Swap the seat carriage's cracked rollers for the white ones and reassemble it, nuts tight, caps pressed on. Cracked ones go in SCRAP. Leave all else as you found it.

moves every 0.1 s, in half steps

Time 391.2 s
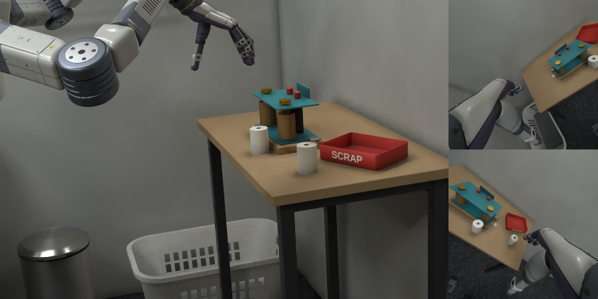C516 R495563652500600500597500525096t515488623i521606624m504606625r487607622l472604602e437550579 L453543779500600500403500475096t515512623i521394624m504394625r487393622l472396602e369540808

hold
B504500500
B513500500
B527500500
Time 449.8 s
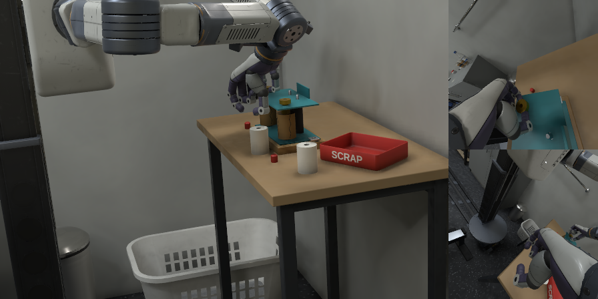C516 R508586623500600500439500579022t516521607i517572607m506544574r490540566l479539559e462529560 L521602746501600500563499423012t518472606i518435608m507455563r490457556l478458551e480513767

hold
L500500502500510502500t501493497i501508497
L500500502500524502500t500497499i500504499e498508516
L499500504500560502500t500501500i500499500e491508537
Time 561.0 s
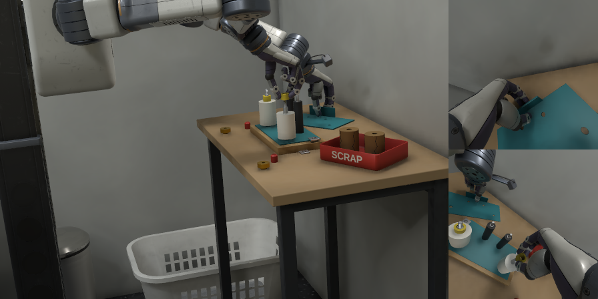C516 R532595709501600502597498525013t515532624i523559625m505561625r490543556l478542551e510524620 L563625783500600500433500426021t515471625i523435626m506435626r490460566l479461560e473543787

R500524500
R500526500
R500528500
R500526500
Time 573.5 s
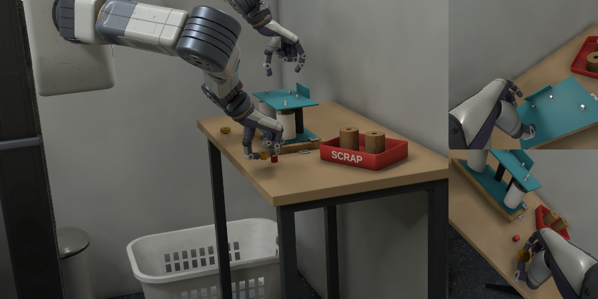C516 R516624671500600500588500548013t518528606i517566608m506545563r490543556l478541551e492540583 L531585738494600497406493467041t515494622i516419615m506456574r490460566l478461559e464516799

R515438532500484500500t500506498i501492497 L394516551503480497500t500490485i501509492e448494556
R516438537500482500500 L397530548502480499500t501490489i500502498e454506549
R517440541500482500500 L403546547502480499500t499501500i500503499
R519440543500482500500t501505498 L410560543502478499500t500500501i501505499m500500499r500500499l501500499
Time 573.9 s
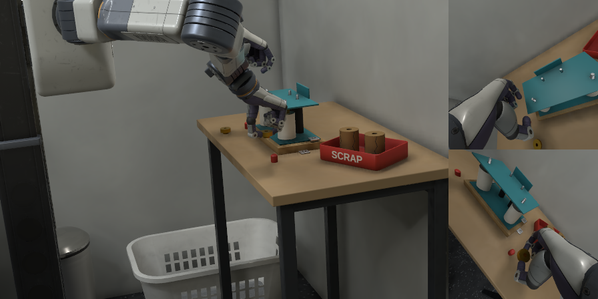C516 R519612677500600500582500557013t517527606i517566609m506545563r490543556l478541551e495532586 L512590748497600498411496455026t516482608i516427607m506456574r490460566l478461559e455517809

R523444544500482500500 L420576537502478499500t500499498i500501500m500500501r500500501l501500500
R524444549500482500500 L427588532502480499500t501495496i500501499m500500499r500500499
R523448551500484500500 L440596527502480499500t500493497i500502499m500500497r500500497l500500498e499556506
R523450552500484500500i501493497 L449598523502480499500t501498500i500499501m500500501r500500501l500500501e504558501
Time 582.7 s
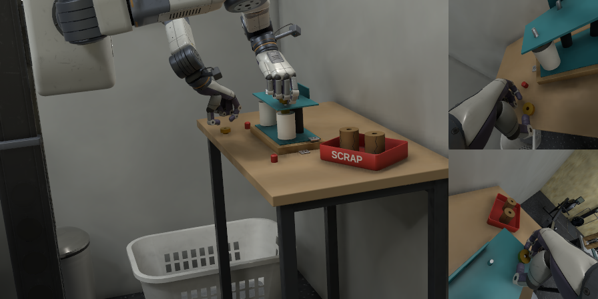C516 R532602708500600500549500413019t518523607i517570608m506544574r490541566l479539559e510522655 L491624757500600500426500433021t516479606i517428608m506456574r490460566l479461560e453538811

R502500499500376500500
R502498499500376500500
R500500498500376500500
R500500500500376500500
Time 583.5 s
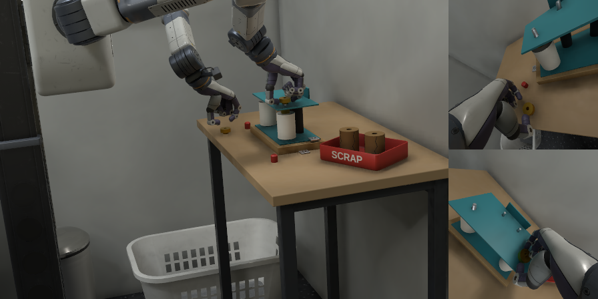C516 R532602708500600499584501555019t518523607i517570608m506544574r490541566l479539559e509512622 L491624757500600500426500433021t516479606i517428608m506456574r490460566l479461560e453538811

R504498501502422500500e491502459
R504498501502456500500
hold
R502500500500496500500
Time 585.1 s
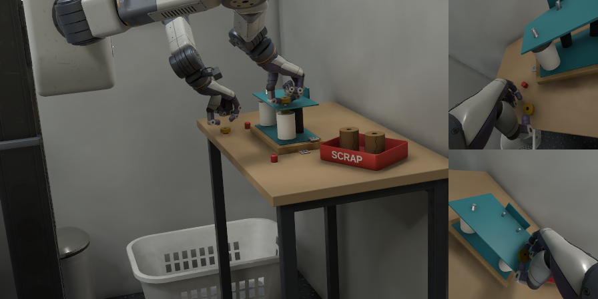C516 R532602708500600500592500538012t516527606i518565607m506544570r490540562l479540556e509518621 L491624757500600500426500433021t516479606i517428608m506456574r490460566l479461560e453538811

R498500500500618500500m500500497r500500497l500501498e515516596
R498500500498620500500m500500497r500500497l500500498
R500500502498620500500
R500500502498620500500m500500497r500501497l500501498
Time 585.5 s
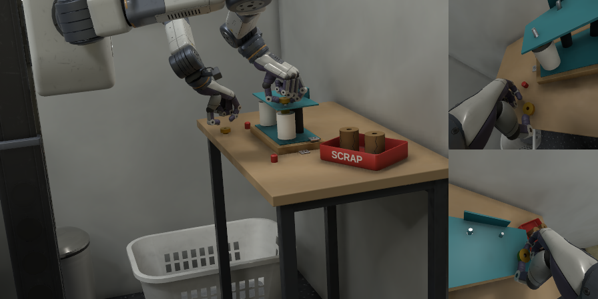C516 R532602708500600500593500462012t517528606i518565607m506544567r490540559l479540553e511521638 L491624757500600500426500433021t516479606i517428608m506456574r490460566l479461560e453538811

R500500502498620500500
R500500502500620502500i502491496m500500497l500501498
R500502502500618502500m500501498r499501498l500501499e490524572
R501502502500620502500e485502573
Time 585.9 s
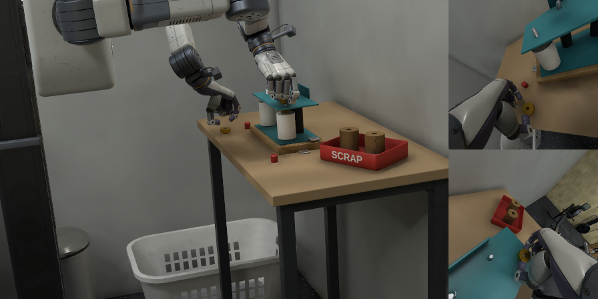C516 R531602708500600500540500408012t517528606i518565607m506545563r490542556l478542551e510528653 L491624757500600500426500433021t516479606i517428608m506456574r490460566l479461560e453538811

R501500502500620502500
R501500502500620502500e487508548
R502502500500620502500
R504500501500620500500e495518519
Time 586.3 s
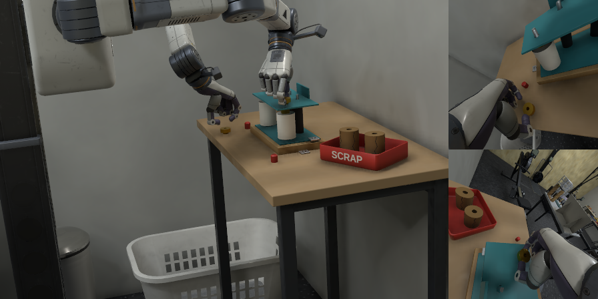C516 R531602708500600500464500407012t516528606i518565607m506545563r490542556l478542551e508529663 L491624757500600500426500433021t516479606i517428608m506456574r490460566l479461560e453538811

R504500501502620500500
R504500501502622500500
R504500501502620500500
R504500499502620500500
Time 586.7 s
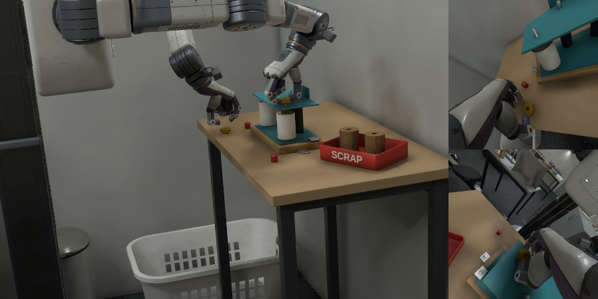C516 R531602709500600499409500459012t517528606i518565607m506545563r490542556l478542551e509535660 L491624757500600500426500433021t516479606i517428608m506456574r490460566l479461560e453538811

R504500499502620500500
R504500499502620500500
R504500499502620500500
R502500499502622499500
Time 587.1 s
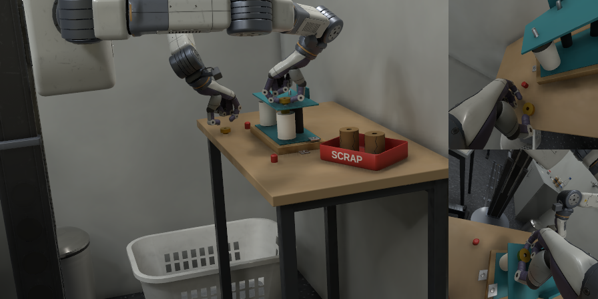C516 R532602709500600499406501535012t516528606i518565607m506545563r490542556l478542551e512536643 L491624757500600500426500433021t516479606i517428608m506456574r490460566l479461560e453538812

R503500497504622499500
R503500497504622499500
R503500497502622499500
R500500498502610500500
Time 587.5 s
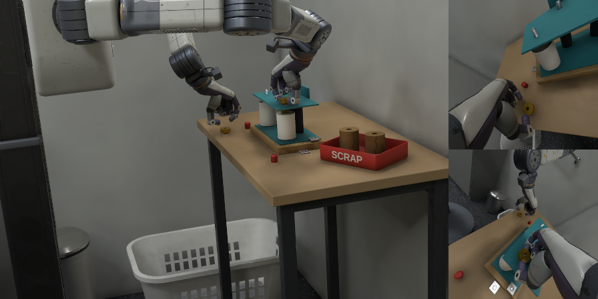C516 R533602709501600498458502591012t516528606i518565607m506545563r490542556l478542551e510533621 L491624757500600500426500433021t516479606i517428608m506456574r490460566l479461560e453538812

R500498498504590499500t503508497r500501500
R500498498504564499500
hold
R498500500502512500500
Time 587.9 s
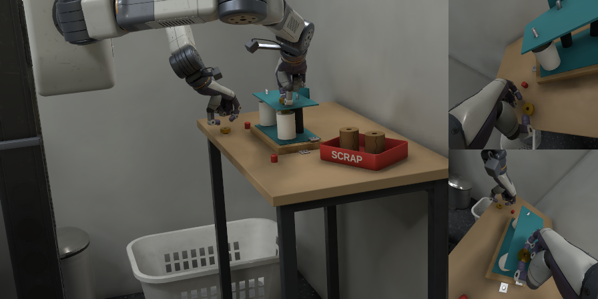C516 R533602708500600500493500600012t517528606i518565607m506545563r490543556l478542551e508525614 L491624757500600500426500433021t516479606i517428608m506456574r490460566l479461560e453538811

hold
hold
R500500500500492498500t502507497i501492497
R500500500500476498500t501503499i500497499
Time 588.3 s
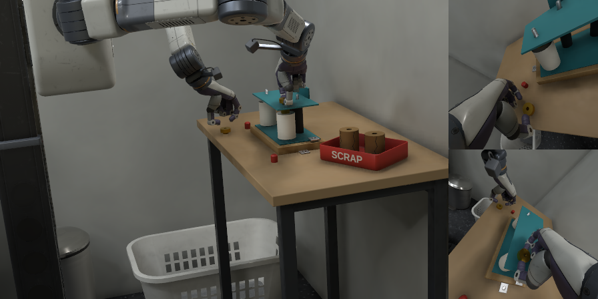C516 R533602708500600500491500600012t518528606i518565608m506545563r490543556l478542551e508525614 L491624757500600500426500433021t516479606i517428608m506456574r490460566l479461560e453538811

R500500502500444498500t500499500i500501500
R498500501500412500500t499497500i500502500
R497500503500390500500t499495501i500503500
R500500502500380500500t499496500
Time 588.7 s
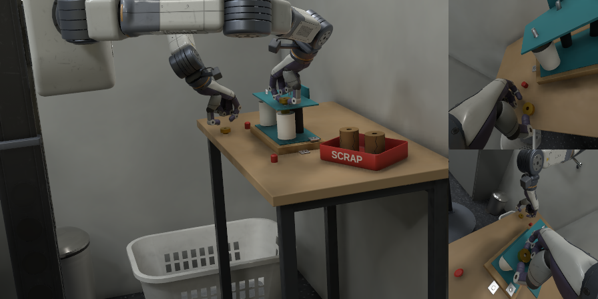C516 R532602709501600500438500578018t517524607i518569608m506545563r490543556l478542551e510534622 L491624757500600500426500433021t516479606i517428608m506456574r490460566l479461560e453538811

R498500501500376500500t499498499i500501499
R498500501500374500500t500500499m500499504r500499502l500498502
R498500501500376500500i499501500m500499507r500498506l501498503
R498500500498374500500m500499507l501498506
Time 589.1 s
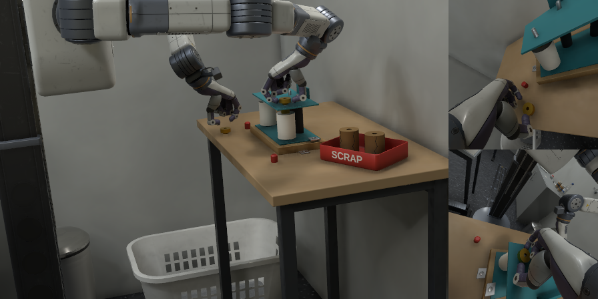C516 R532602709500600502400500509019t517523606i517570607m506544569r490541560l479540554e511537644 L491624757500600500426500433021t516479606i517428608m506456574r490460566l479461560e453538811

R499500498498374500500m500500506
R499500498497374497500m500500504r500500502l500500503
R499500498499374498500r500500502l500500502
R500498498499374498500r500500502l500500502
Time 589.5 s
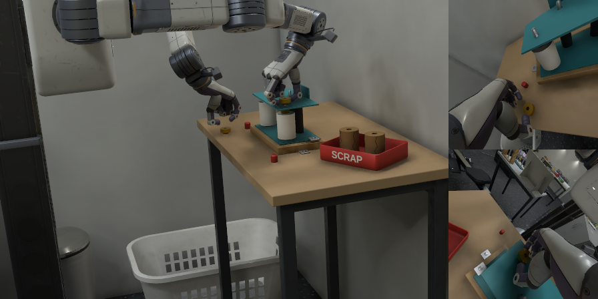C516 R531602709499600501426500433019t517523606i517570608m506544573r490541564l479539558e509536660 L491624757500600500426500433021t516479606i517428608m506456574r490460566l479461560e453538811

R501498496499374498500m500500501r500500502
R501500496499374498500r500500502e500456500
R501500496499374498500
R503500497498374500500
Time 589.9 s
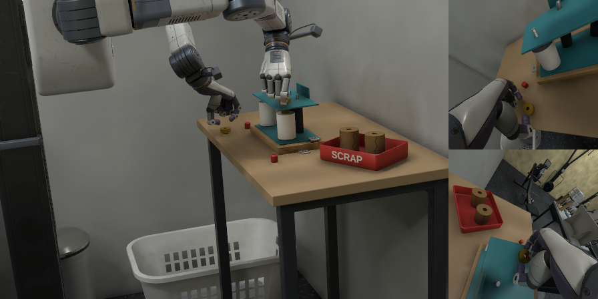C516 R531602708500600500499500400019t517523606i517570608m506544574r490541566l478539559e508528662 L491624757500600500426500433021t516479606i517428608m506456574r490460566l479461560e453538811

R501500496500376500500
R500500498500376500500
R500500498500378500500
R502500499500378500500e507468426
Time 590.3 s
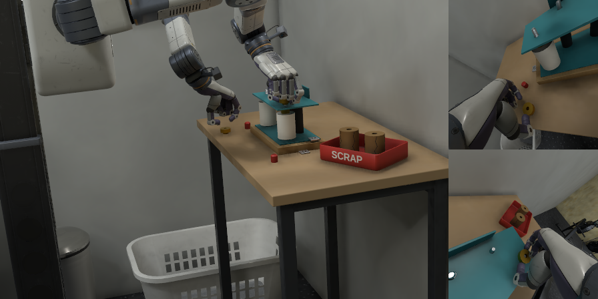C516 R532602708500600500572500431019t517523606i517570608m506544574r490541566l478539559e510519653 L491624757500600500426500433021t516479606i517428608m506456574r490460566l479461560e453538811

R502500499500378500500e507480409
R502498499500376500500
R502500500500376500500
R502498500500376500500
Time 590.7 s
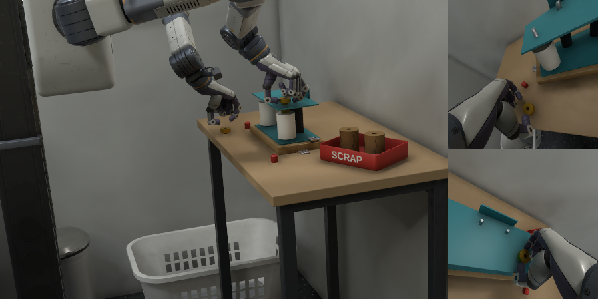C516 R532602708500600499600500505019t517523606i517570608m506544574r490541566l478539559e510515635 L491624757500600500426500433021t516479606i517428608m506456574r490460566l479461560e453538812

R502500500500376500500
R504500501502378500500
R504500501502396500500
R504498501502418500500e491502459
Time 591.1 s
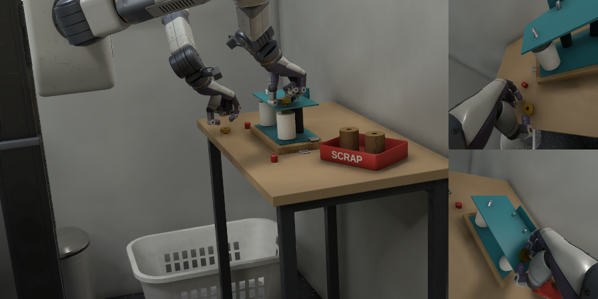C516 R532602708500600499570500572019t517523606i517570608m506544574r490541566l478539559e508512620 L491624757500600500426500433021t516479606i517428608m506456574r490460566l479461560e453538812

R504498501502450500500
hold
hold
hold
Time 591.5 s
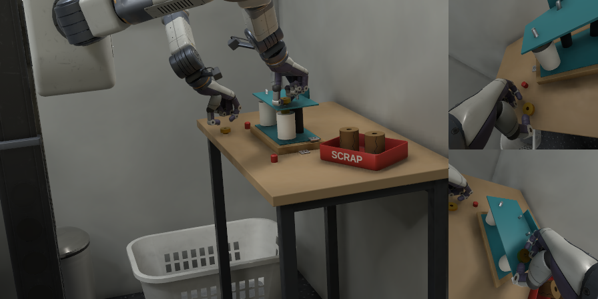C516 R532602708500600500558500582019t517523606i517570608m506544574r490541566l478539559e507513616 L491624757500600500426500433021t516479606i517428608m506456574r490460566l479461560e453538811

R500500500500504500500t501505500i501495500
R500500500500506500500
R500500500500510500500t500504500i500495500
R500500500500518500500t500498500i500499500
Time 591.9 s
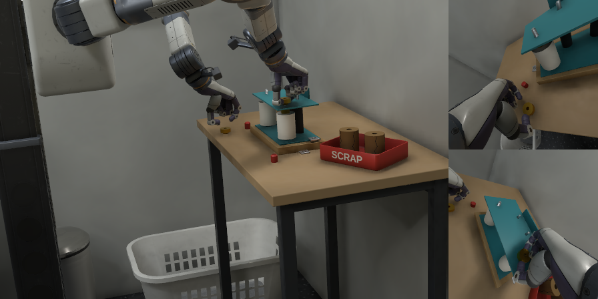C516 R532602708500600500560500580014t517526606i517566608m506544574r490541566l478539559e507514616 L491624757500600500426500433021t516479606i517428608m506456574r490460566l479461560e453538811

R500502500500540500500t500501499i501497498m500500499r500500499
R500502500500562500500t500505498i501493497m500500497r500500497l501500497
R498502500500588500500t500508497i501491496
R498500500500606500500t501507498m500500497r500500497
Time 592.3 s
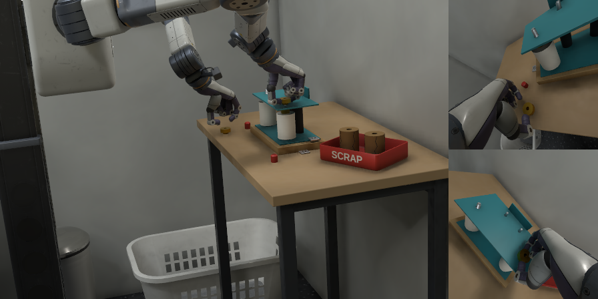C516 R532602708500600500589500545012t517527606i518565607m506544571r490540563l479539557e509518619 L491624757500600500426500433021t516479606i517428608m506456574r490460566l479461560e453538811

R498500500500616500500t501509497i501491497m500500497r500500497l501500498e516518590
R498500500498620500500m500500497l501500498
R500500500498618500500m500500497r500500497l500500498
R500500500498620500500m500500497l500500498
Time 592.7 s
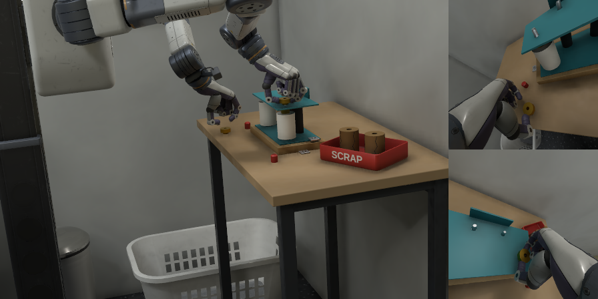C516 R532602708500600500596500470012t517528606i518565607m506544568r490540560l479539554e511522636 L491624757500600500426500433021t516479606i517428608m506456574r490460566l479461560e453538811

R500500500500622500500m500500497r500501497l500500498
R500500502500620502500
R500502500500618502500i502491496m500500497r500501498l500501498e491522576
R500502500498620501500e486502579
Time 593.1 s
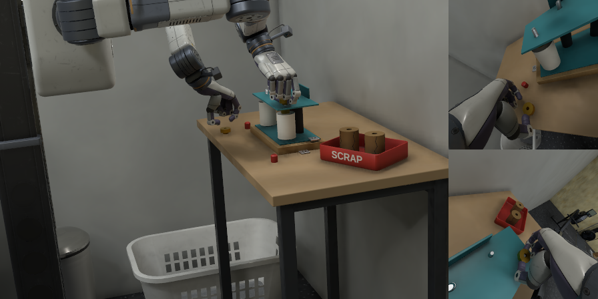C516 R531602708500600500547500412012t517528606i518565607m506544564r490541557l479540552e511529651 L491624757500600500426500433021t516479606i517428608m506456574r490460566l479461560e453538811

R500500502498622501500e484498568
R501500502500622502500m500501499r499501499l500501499e485502556
R501500502502620500500
R502500500500620500500
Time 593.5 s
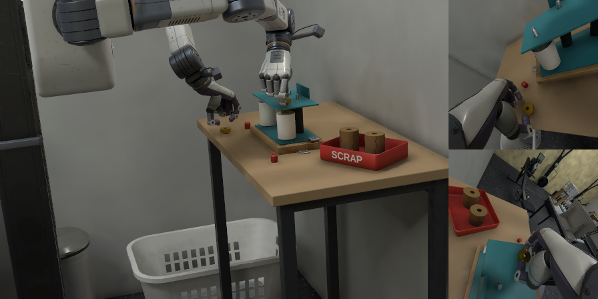C516 R531602708500600500471500404012t517528606i518565608m506545563r490542556l478541551e508529662 L491624757500600500426500433021t516479606i517428608m506456574r490460566l479461560e453538812

R502500500500620500500
R502500500502620500500e505526487
R504500501502618500500
R504500501502618500500
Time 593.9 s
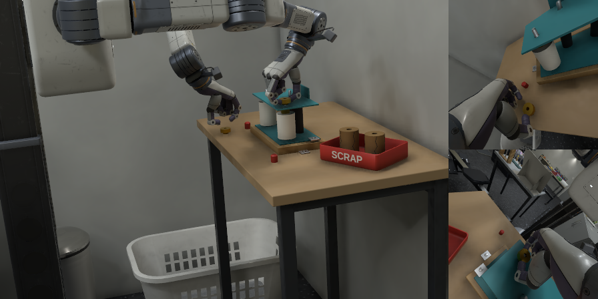C516 R531602709500600500412500452012t517528606i518565608m506545563r490542556l478541551e508535661 L491624757500600500426500433021t516479606i517428608m506456574r490460566l479461560e453538812

R504500499502620500500
R504500499502622499500
R504500499502622499500
R502500499502620499500
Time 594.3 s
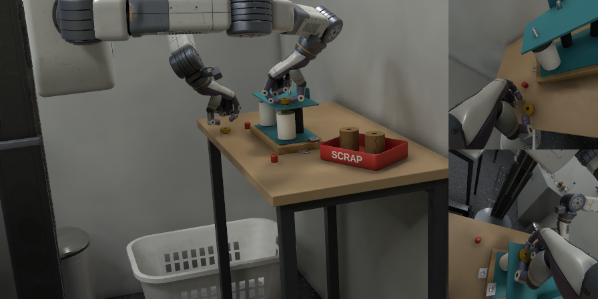C516 R532602709500600499404501527012t516528606i518565608m506545563r490542556l478541551e511537645 L491624757500600500426500433021t516479606i517428608m506456574r490460566l479461560e453538812

R502500499502620500500
R502500499502622500500e493478379
R502500499502620499500t503508497r500501499l500501500
R502500499503616497500
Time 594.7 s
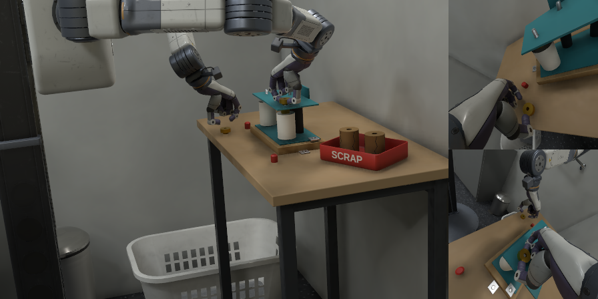C516 R532602709500600498451501587012t517528606i518565607m506545563r490543556l478542551e511533624 L491624757500600500426500433021t516479606i517428608m506456574r490460566l479461560e453537811

R500500498504600499500
R500498498504576499500
R500500498502542499500
R498500500502518499500
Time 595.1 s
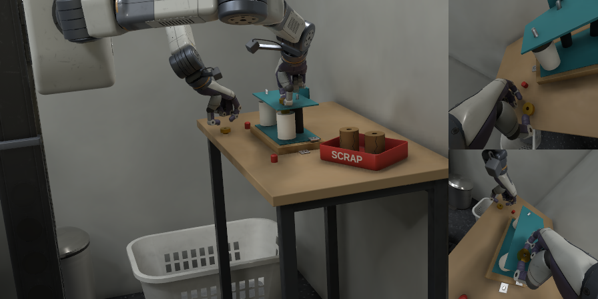C516 R533602708500600500493500600012t518528606i518565607m506545563r490543556l478542551e509525614 L491624757500600500426500433021t516479606i517428608m506456574r490460566l479461560e453538811

hold
hold
hold
R500500500500490498500t500504498i500495498
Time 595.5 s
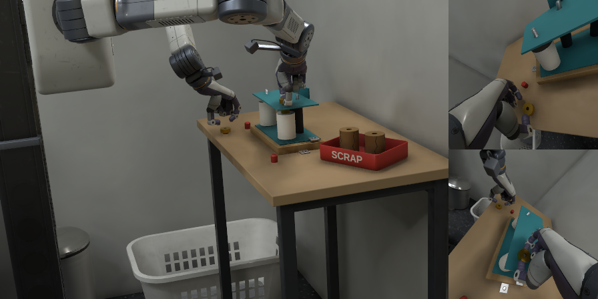C516 R533602708500600500493500600012t518528606i518565607m506545563r490543556l478542551e508525614 L491624757500600500426500433021t516479606i517428608m506456574r490460566l479461560e453538811

R500500500499476498500t500500501i500499500
R500500502498444500500t500498500i500502500
R500500502500412500500t499495501i500503500
R500502502500390500500i500503499
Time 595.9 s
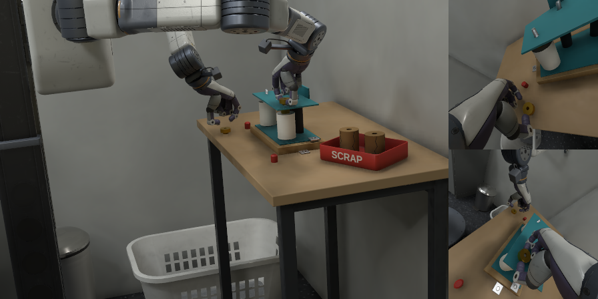C516 R532602708500600500454500589017t518524607i518569608m506545563r490543556l478542551e510531618 L491624757500600500426500433021t516479606i517428608m506456574r490460566l479461560e453538811

R500500502502378500500t499498500
R497500503500376500500
R496498501500376500500t500500499m500500502r500499501l500499501
R496500501498376500500m500499506r500499502l501497503
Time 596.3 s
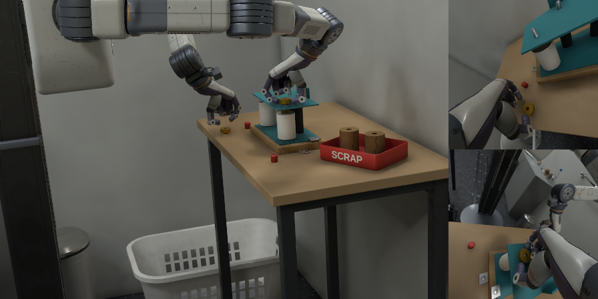C516 R532602709500600501404500529019t517523607i518570607m506544564r490542556l478541551e512537638 L491624757500600500426500433021t516479606i517428608m506456574r490460566l479461560e454538811

R498500500498376500500r500498506l500499503
R498500500498372500500m500500506r500499504l501499505
R499498498499374498500m500500506l501499504
R499498498499374498500r500498503l501500502
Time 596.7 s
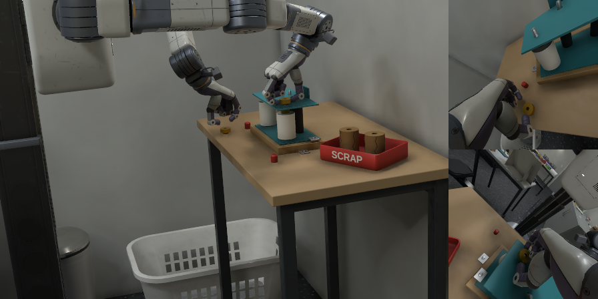C516 R531602709499600501414500449019t517523606i518570607m506544572r490541561l478539557e509536658 L491624757500600500426500433021t516479606i517428608m506456574r490460566l479461560e454538811

R501500496499376498500i499501500m500500503r500498503l500500502
R501500496499374498500r500499503l500500502
R503500497499374498500e500454502
R500498498499376498500r500501501l501500501
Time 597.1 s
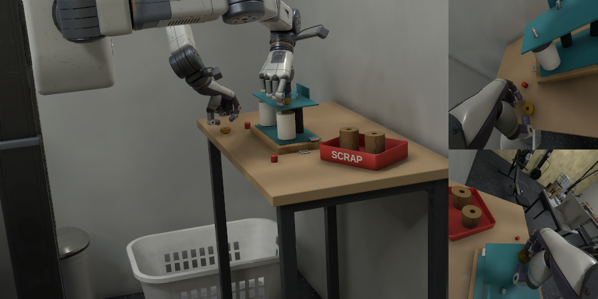C516 R532602708500600500479500402019t517523606i517571607m506544574r490539565l478539558e508530662 L491624757500600500426500433021t516479606i517428608m506456574r490460566l479461560e453538811

R500498498498376500500r500501501l501500501
R500498498500376500500r500501501
R503500497500376500500
R503500497500376500500r500500501
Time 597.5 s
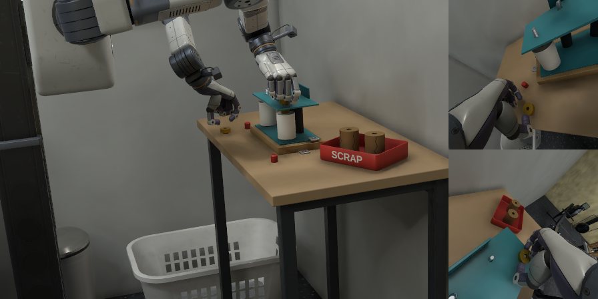C516 R532602708500600500556500417019t517523606i517571607m506544574r490540566l479539559e509521656 L491624757500600500426500433021t516479606i517428608m506456574r490460566l479461560e453538811

R500500498500376502500e509474418
R500500498500376500500
R502500499500378500500
R502500500500376500500
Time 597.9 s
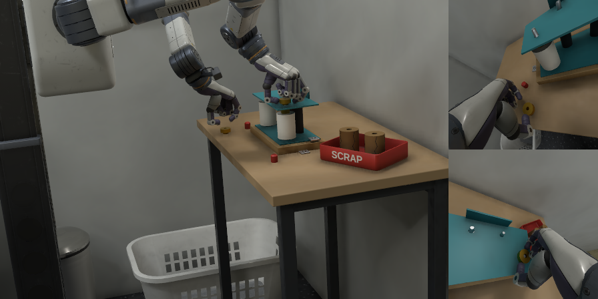C516 R532602708500600499599500485019t517523606i517571607m506544574r490540566l479539559e510516640 L491624757500600500426500433021t516479606i517428608m506456574r490460566l479461560e453538812

R502500500500376500500
R502500500502376500500
R504500501502378500500
R504500501502394500500e487490442
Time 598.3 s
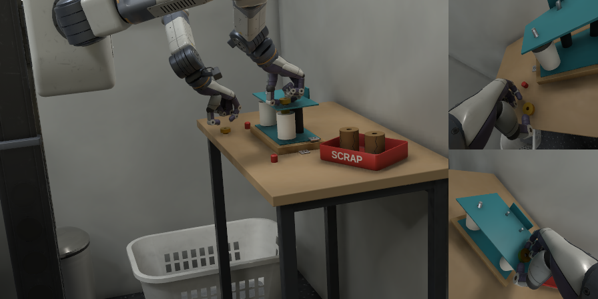C516 R532602708500600499579501561019t517523606i517571607m506544574r490540566l479539559e509513622 L491624757500600500426500433021t516479606i517428608m506456574r490460566l479461560e453538812

R504498501502418500500e491500459
R504498501502452500500
hold
hold
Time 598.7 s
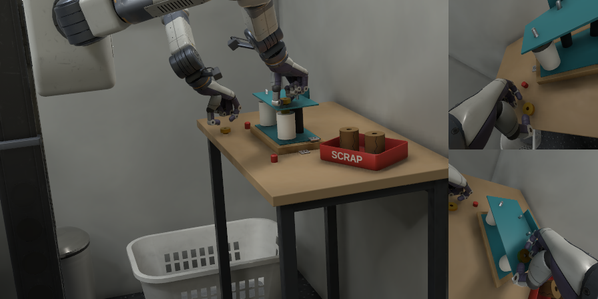C516 R532602708500600500558500581019t517523606i517571607m506544574r490540566l479539559e507512617 L491624757500600500426500433021t516479606i517428608m506456574r490460566l479461560e453538812

R502502500500500500500
hold
hold
R500500500500502500500t500505500i500496501
R500500500500506500500
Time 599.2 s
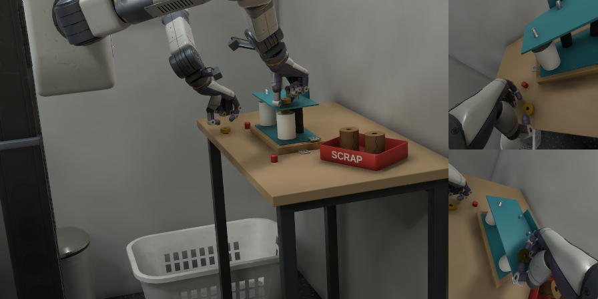C516 R533602708500600500558500581016t517525606i517569608m506544574r490540566l479539559e507512617 L491624757500600500426500433021t516479606i517428608m506456574r490460566l479461560e453538811

R500500500500512500500i500495500
R500500500500518500500t500498500i501495500
R500500500500538500500i500499500
R498500500500562500500t500502498i500497498m500500499r500500499
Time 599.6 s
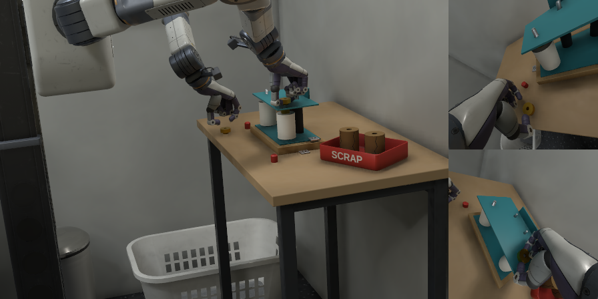C516 R533602708500600500572500570016t517524607i517566608m506544574r490540566l479539559e508515617 L491624757500600500426500433021t516479606i517428608m506456574r490460566l479461560e453538811

R499500498500588500500t500507498i501494497m500500497r500500497l500500497
R499500498500606500500t501508498i502492497
R498500500500616500500t501507498i502492496m500500497r500500497
R498500500498620500500i501492496m500500497r500500497l501501498e513516604
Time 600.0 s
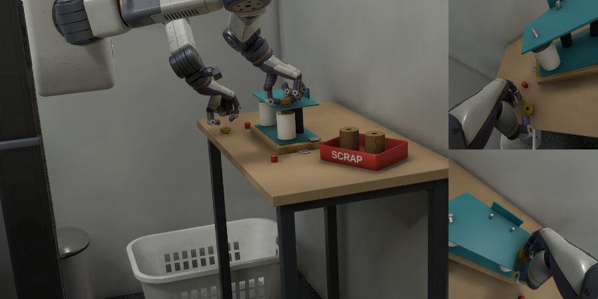C516 R532602708499600500600501508013t517527606i518565607m506544570r490540563l479540556e511520626 L491624757500600500426500433021t516479606i517428608m506456574r490460566l479461560e453538811

R498500500498620500500t501507497m500500497l501501498
R498498501498620500500m500500497r500500497l501501498
R500500502498620500500m500500497l500500498
R500500502498618500500m500500497r500501497l500500498
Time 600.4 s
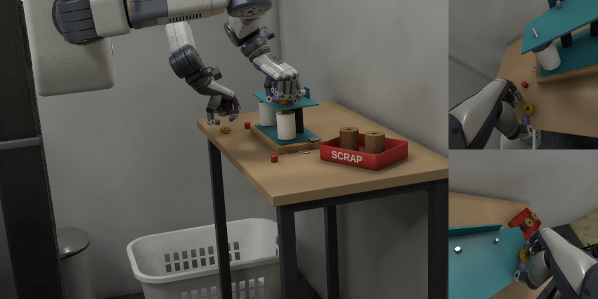C516 R532602708500600500577500436012t517527606i517565607m506544566r490540559l479540554e511525644 L491624757500600500426500433021t516479606i517428608m506456574r490460566l479461560e453538811

R500500502500620500500
R500500502500620502500m500500497r500501498l500501498e488514571 Le500500500
R502500500500620502500e485496564
R502498500500620502500e486494560
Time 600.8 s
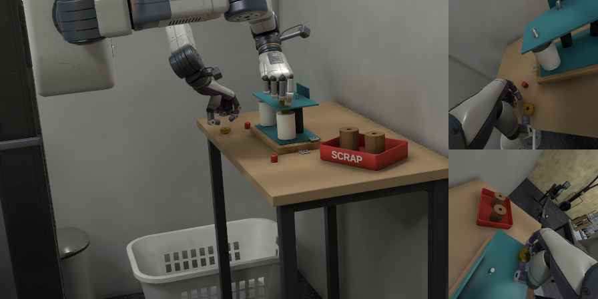C516 R531603708500600500520500402012t517528606i517565607m506544563r490541557l478541552e509529658 L491624757500600500426500433021t516479606i517428608m506456574r490460566l479461560e453538811

R502498500500620500500m500501499r500501499e489508540
R502500500500622500500
R504500501500622500500
R504500501502620500500r499502499
